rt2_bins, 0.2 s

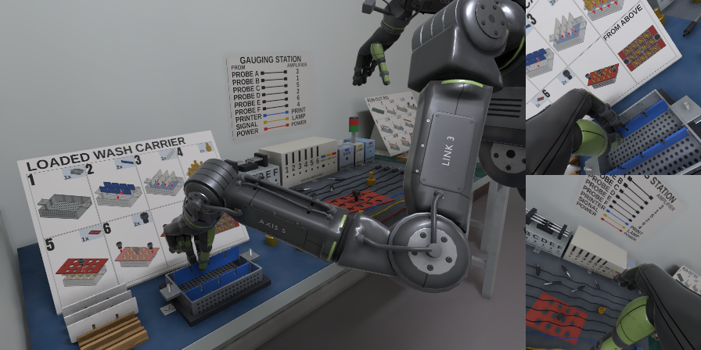R 424 51 363, 0 0 -100, 100 0 0, 96, tips 15 -12 123, 21 106 124, 4 106 125, -13 107 122, -28 104 102. L 251 599 56, 7 1 -100, -97 -23 -7, 0, tips 15 -40 125, 24 -54 125, 6 -53 126, -10 -43 56, -22 -42 51. Base. Camera -326 694 394, 89 -36 -29, -40 -92 -6

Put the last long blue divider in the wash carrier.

0 128 128 128 128 128 128 0 128 128 128 128 128 128 128 128 128 128 128 128 128 128 128 128 128 124 126 127 128 255 128 128 128 128 128 128 128 128 128 128 128 128 128 128 128 128 128 128
